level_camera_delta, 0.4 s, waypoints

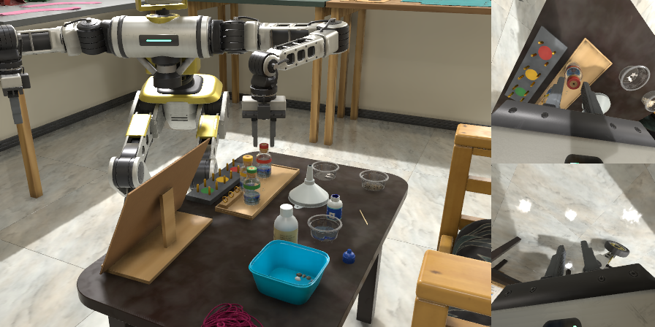R -613 413 1292, -1 100 0, -45 0 90, 30. L 44 477 1260, 0 100 0, 100 0 -3, 33. Base. Camera 586, 0 39 92, 100 1 0

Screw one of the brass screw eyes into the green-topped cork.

R500500500 L475482455500453500500 B500500500
